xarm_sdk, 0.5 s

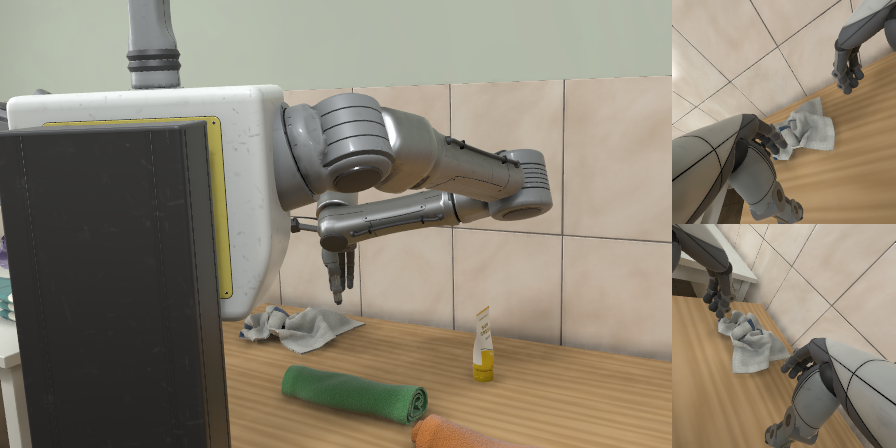R 608 -139 163, 0 0 -100, 100 10 0, 78, tips 11 4 133, 24 98 135, 6 98 135, -11 98 132. L 609 45 163, 0 0 -100, -99 12 0, 78, tips 11 -4 134, 25 -98 135, 6 -98 135, -11 -98 131. Base. Camera -861 -352 592, 97 14 -19, 13 -99 -5
right.set_servo_cartesian([608.1, -138.5, 162.5, -179.8, 0.1, 95.5])
right.set_gripper_position(635)
right.move_thumb(11.0, 4.1, 133.5)
right.move_index(24.3, 97.9, 135.4)
right.move_middle(6.2, 97.7, 135.1)
right.move_ring(-11.0, 98.4, 131.6)
left.set_servo_cartesian([609.3, 44.5, 162.9, 179.9, 0.1, -96.8])
left.set_gripper_position(637)
left.move_thumb(11.0, -4.0, 133.7)
left.move_index(25.1, -98.0, 135.4)
left.move_middle(6.0, -97.9, 135.3)
left.move_ring(-11.2, -98.3, 131.4)
base.move(0.0, 0.0, 0.0)

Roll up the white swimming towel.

right.set_servo_cartesian([607.4, -138.4, 163.1, -179.9, 0.2, 95.5])
left.set_servo_cartesian([608.5, 44.8, 163.4, 180.0, 0.0, -96.8])
base.move(61.0, -26.0, 10.0)
